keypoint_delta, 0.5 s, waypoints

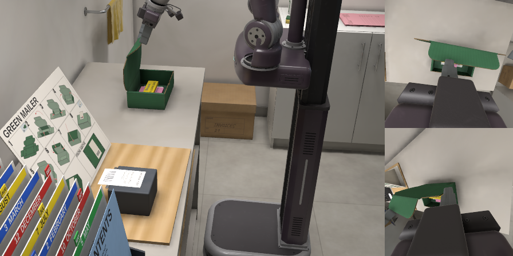R -191 708 2063, -31 84 -45, 10 50 86, 0. L -161 636 1828, -34 94 4, 12 0 99, 0. Base. Camera 881, 1 48 88, 100 -2 0

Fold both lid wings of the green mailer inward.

R497501501500501500500501500 L504549500505501504504501495 B500500500
